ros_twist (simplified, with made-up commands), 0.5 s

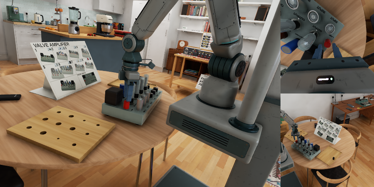R 352 252 847, 0 0 -100, -85 53 0, 35. Base. Camera -99 772 1128, 56 -75 -35, -77 -63 13

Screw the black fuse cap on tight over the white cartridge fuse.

twist: {linear: {x: 0.064, y: -0.101, z: 0.196}, angular: {x: 0.00, y: 0.01, z: 0.65}}
gripper: {position: 0.041}
cmd_vel: {linear: {x: 0.000, y: 0.000}, angular: {z: 0.000}}
